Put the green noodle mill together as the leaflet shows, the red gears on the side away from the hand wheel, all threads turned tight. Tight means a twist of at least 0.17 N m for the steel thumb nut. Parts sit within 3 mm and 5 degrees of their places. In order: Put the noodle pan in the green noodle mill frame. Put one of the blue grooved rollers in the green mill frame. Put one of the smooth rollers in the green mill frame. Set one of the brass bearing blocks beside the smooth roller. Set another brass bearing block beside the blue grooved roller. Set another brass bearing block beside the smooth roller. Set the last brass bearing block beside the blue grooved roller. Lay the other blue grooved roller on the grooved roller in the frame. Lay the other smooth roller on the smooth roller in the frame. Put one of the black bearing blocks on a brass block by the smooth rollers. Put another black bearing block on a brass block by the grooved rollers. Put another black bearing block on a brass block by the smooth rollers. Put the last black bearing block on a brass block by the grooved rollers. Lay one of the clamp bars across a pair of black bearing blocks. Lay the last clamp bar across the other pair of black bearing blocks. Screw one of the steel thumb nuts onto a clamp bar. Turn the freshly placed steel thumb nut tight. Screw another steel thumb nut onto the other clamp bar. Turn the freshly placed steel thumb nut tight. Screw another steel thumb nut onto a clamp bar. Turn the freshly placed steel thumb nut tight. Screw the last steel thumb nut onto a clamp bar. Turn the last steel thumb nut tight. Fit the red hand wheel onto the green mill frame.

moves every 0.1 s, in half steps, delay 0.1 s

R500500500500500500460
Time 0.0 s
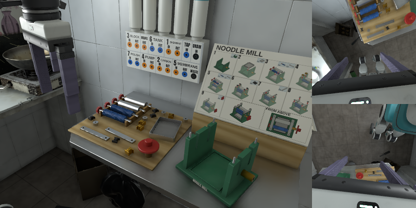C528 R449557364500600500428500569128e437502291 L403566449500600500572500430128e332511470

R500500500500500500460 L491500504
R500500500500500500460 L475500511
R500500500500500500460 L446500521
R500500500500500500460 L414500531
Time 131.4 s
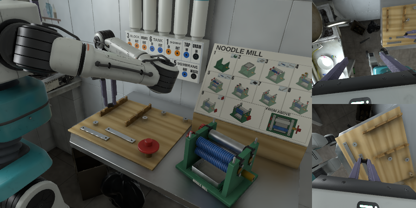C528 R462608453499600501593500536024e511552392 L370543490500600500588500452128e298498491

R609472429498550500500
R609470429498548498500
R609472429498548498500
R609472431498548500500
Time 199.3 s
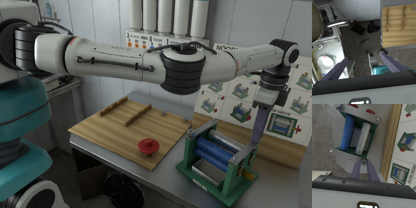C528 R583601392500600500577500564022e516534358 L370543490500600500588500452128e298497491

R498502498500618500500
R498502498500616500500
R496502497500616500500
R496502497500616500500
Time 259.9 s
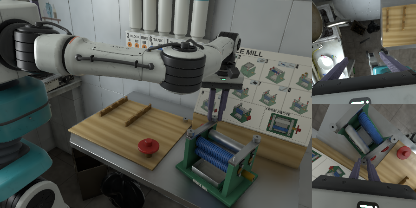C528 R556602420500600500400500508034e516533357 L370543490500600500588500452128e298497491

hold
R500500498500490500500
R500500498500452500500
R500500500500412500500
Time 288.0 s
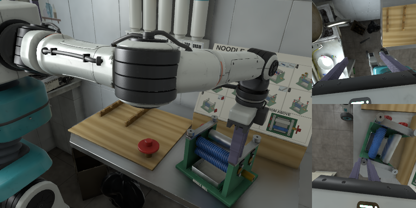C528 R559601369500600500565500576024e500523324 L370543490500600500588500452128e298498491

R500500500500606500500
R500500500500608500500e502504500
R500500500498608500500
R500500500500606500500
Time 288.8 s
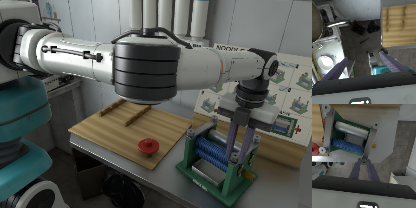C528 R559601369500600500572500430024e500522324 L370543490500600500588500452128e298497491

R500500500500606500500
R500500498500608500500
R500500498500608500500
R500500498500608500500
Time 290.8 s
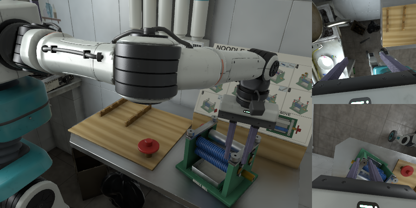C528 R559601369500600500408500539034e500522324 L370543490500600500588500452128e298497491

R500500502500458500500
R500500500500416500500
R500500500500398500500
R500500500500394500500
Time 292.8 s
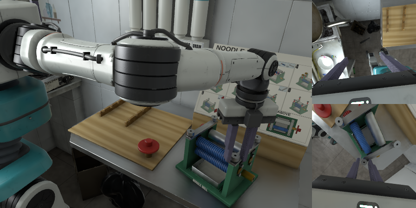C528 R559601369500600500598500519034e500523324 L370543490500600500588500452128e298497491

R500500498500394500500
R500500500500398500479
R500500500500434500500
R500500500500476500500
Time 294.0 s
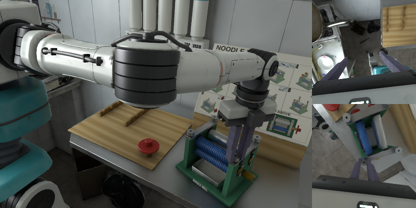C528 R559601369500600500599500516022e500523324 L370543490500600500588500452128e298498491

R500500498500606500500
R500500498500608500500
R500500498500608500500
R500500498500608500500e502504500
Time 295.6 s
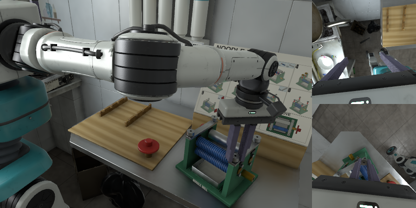C528 R559602369500600500401500511022e500521324 L370543490500600500588500452128e298498491

R500500498500564500500
R500500498500524500500
hold
hold
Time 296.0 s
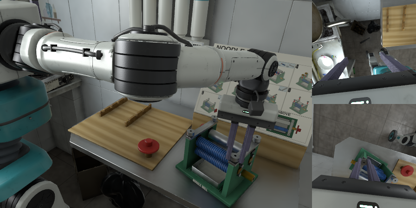C528 R559602369500600500408500539022e500521324 L370543490500600500588500452128e298498491

R500500498500498500511
hold
hold
hold
R500500502500494500500
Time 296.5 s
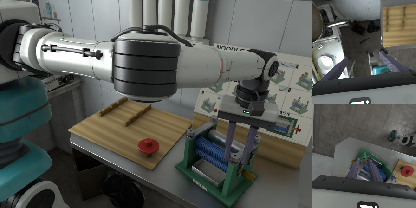C528 R559602369500600500408500539033e500521324 L370543490500600500588500452128e298498491

R500500502500458500500
R500500502500416500500
R500500500500398500500
R500500500500394500500e502506500
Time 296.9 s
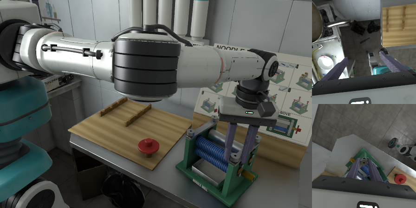C528 R559602369500600500400500507033e500521324 L370543490500600500588500452128e298498491

R500500500500394500500
R500500500500394500500
R500500500500392500500
R500500500500392500500e498506498
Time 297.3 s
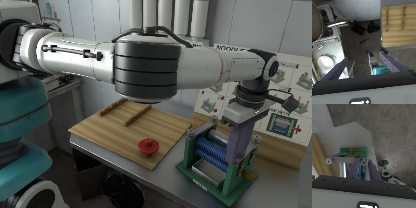C528 R559602369500600500427500432033e500522324 L370543490500600500588500452128e298497491

R500500500500394500500
R500500502500394500500
R500500500500392500500
R500500500502392500500
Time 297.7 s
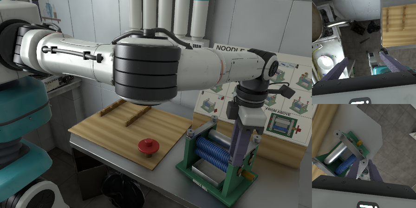C528 R559602369500600500511500401033e500522324 L370543490500600500588500452128e298498491

R500500500502394500500
R500500500500394500500e502508500
R500500500500392500500
R500500500500392500500
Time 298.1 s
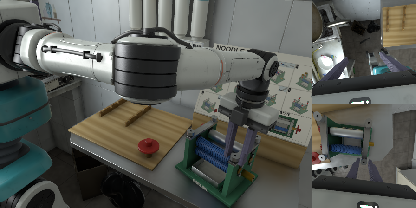C528 R559602369500600500574500432033e500523324 L370543490500600500588500452128e298498491

R500500500500394500500
R500500500500394500500
R500500500500392500500
R500500500500392500500e498504498
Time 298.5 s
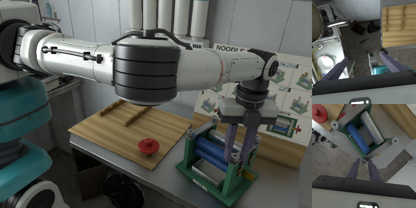C528 R559602369500600500600500508033e500523324 L370543490500600500588500452128e298498491

R500500500500394500500
R500500500500398500479
R500500500500434500500
hold
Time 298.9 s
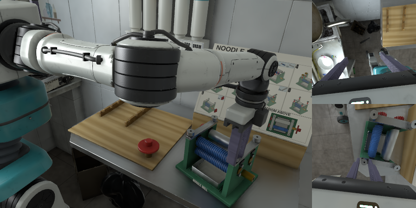C528 R559602369501600500558500582033e500523324 L370543490500600500588500452128e298498491

R500500500500496500500
hold
hold
R500500500500506502500
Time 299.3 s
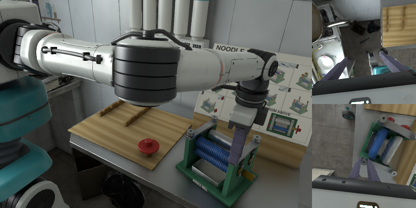C528 R559602369501600500554499584023e500523324 L370543490500600500588500452128e298498491

R500500500500542502500
R500500500500584500500e498504498
R500500500500604500500
R500500500500606500500
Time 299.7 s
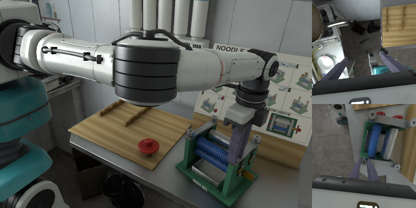C528 R559602369500600500584500554023e500523324 L370543490500600500588500452128e298498491

R500500500500606500500
R500500500500608500500
R500500500500608500500e502506500
R500500500500606502500
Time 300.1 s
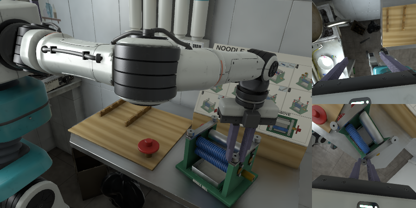C528 R559602369500600500599500485023e500522324 L370543490500600500588500452128e298498491

R500500500500606502500
R500500500500608500500
R500500500500608500500
R500500500500608500500
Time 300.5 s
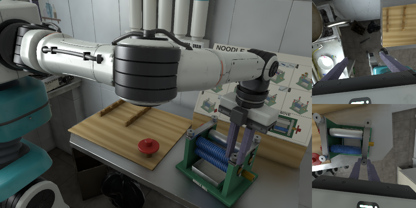C528 R559602369500600500556500417023e500523324 L370543490500600500588500452128e298498491

R500500498498606500500
R500500498498606500500e500502500
R500500498500608500500
R500500498500608500500
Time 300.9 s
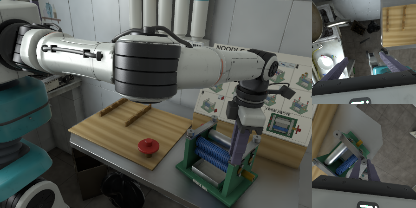C528 R559602369500600500467501405023e500522324 L370543490500600500588500452128e298498491

R500500498498608500500
R500500498498606500500e502506500
R500500498500606500500
R500500498500608500500
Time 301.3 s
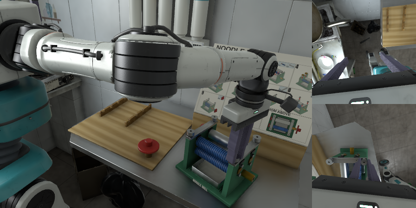C528 R559602369500600500413501451023e500522324 L370543490500600500588500452128e298497491

R500500498500608502500
R500500498500602502500
R500500498498566500500
R500500498498524500500
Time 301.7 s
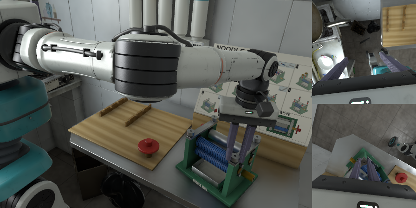C528 R559602369500600501404500529023e500521324 L370543490500600500588500452128e298497491

hold
R500500498500500500500
hold
R500500498500500500510
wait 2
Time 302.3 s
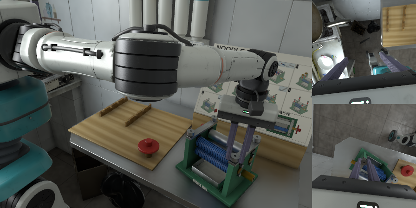C528 R559602369500600500408500539023e500521324 L370543490500600500588500452128e298497491

hold
R500500502500494500500
R500500502500454500500
R498500502500408500500e502506500
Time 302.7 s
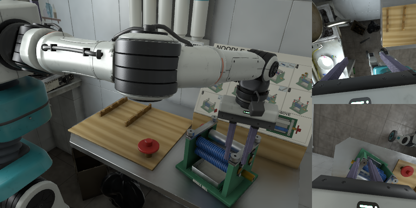C528 R559602369500600500406500533033e500521324 L370543490500600500588500452128e298497491

R500500500500388500500
R500500500500384500500
R500500500500384500500
R500500500500384500500
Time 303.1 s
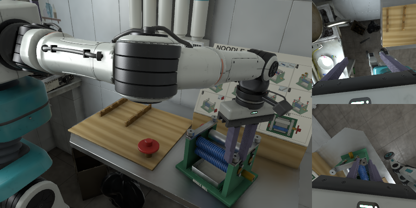C528 R559602369500600500413500451033e500522324 L370543490500600500588500452128e298497491

R500500500500384500500e502508500
R500500500500384500500
R500500500502384500500
R500500500502384500500
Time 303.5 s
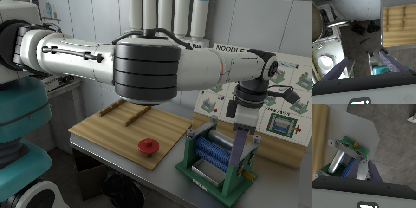C528 R559602369500600500484500401033e500522324 L370543490500600500588500452128e298498491

R500500500500384500500
R500500500500384500500e502508500
R500500500500384500500
R500500500500384500500
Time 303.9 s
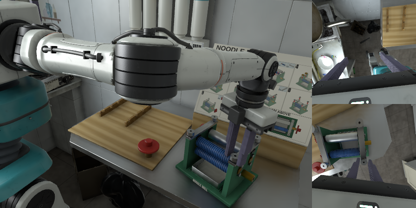C528 R559602369500600500558500419033e500523324 L370543490500600500588500452128e298498491

R500500500500384500500
R500500500500384500500
R500500500500384500500
R500500500500388500480e502506500
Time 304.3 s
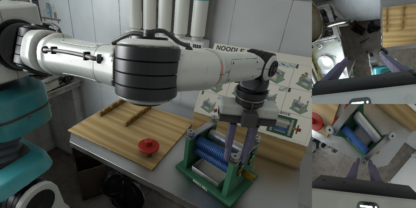C528 R559602369500600500600500494033e500523324 L370543490500600500588500452128e298498491

R500500500500428500500
R500500500500474500500
hold
hold
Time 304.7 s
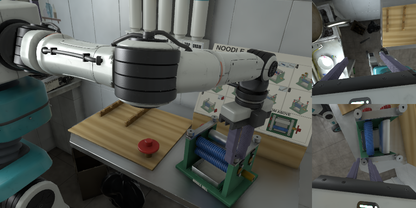C528 R559602369501600500588499547023e500523324 L370543490500600500588500452128e298498491

hold
R500500500500506502500
R500500500500546502500
R500500500500592500500
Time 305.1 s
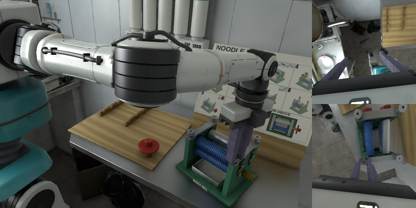C528 R559602369501600500591500541022e500523324 L370543490500600500588500452128e298498491

R500500500500612500500
R500500500500616500500e498504498
R500500500500616500500
R500500500500616500500
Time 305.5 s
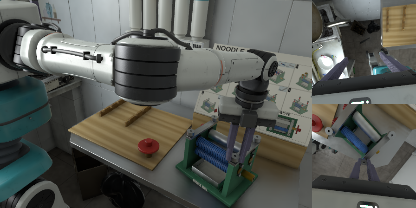C528 R559602369500600500595500469022e500523324 L370543490500600500588500452128e298497491

R500500500500616500500
R500500500500616500500
R500500500500616500500
R500500498500618500500e498504498
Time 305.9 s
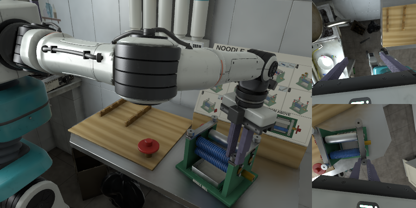C528 R559602369500600500525500403022e500522324 L370543490500600500588500452128e298497491

R500500498500618500500
R502500498500616500500
R500500498500616500500
R500500498500616500500
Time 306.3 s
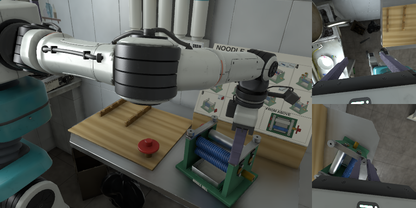C528 R559602369500600500449500414022e500522324 L370543490500600500588500452128e298498491

R500500498500616500500
R500500498500612500500e502506500
R500500498500574500500
R500500500500530500500
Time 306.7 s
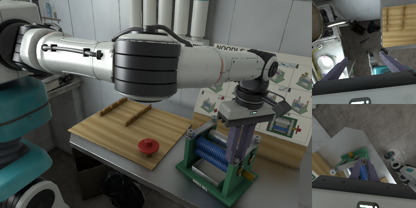C528 R559602369500600500402500482024e500522324 L370543490500600500588500452128e298498491

R500500500
hold
R500500500500502500510
hold
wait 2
